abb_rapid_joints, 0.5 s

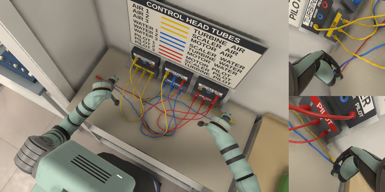R joints 47 57 -52 102 58 -93 86, 528 -297 71, -4 -23 -97, 99 -14 0, 0, tips 15 32 90, 16 44 92, 6 37 54. L joints 16 20 -11 118 39 -118 56, 453 261 69, -2 24 -97, -100 -6 1, 0, tips 15 -32 90, 16 -44 92, 6 -37 54. Torso joints 318. Base. Camera 99 -122 1130, 34 19 -92, 47 -88 -1
T_ROB_R: MoveAbsJ [46.5,56.7,-51.9,101.8,58.1,-93.5,85.6], vmax, fine, tool0;
T_ROB_R: g_MoveTo 0.0;
T_ROB_R: Set_thumb [14.6,32.3,90.0];
T_ROB_R: Set_index [15.9,44.3,92.0];
T_ROB_R: Set_middle [5.6,36.7,54.1];
T_ROB_L: MoveAbsJ [16.4,20.1,-11.0,118.4,38.8,-118.1,56.2], vmax, fine, tool0;
T_ROB_L: g_MoveTo 0.0;
T_ROB_L: Set_thumb [14.9,-32.1,90.4];
T_ROB_L: Set_index [15.9,-43.7,91.9];
T_ROB_L: Set_middle [5.5,-37.2,54.4];
Set_torso [317.6];
Set_base [0.0,0.0,0.0];

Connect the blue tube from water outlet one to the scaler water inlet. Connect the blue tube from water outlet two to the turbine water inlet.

T_ROB_R: MoveAbsJ [51.0,65.2,-46.6,111.3,72.6,-86.8,63.7], vmax, fine, tool0;
T_ROB_R: Set_thumb [18.3,52.8,75.3];
T_ROB_R: Set_index [20.4,24.4,74.7];
T_ROB_R: Set_middle [5.6,37.7,52.4];
T_ROB_L: MoveAbsJ [26.8,20.1,-2.4,121.4,65.1,-132.1,46.0], vmax, fine, tool0;
T_ROB_L: g_MoveTo 0.6;
T_ROB_L: Set_thumb [17.8,-52.5,75.1];
T_ROB_L: Set_index [20.8,-24.0,74.7];
T_ROB_L: Set_middle [5.5,-37.2,53.1];
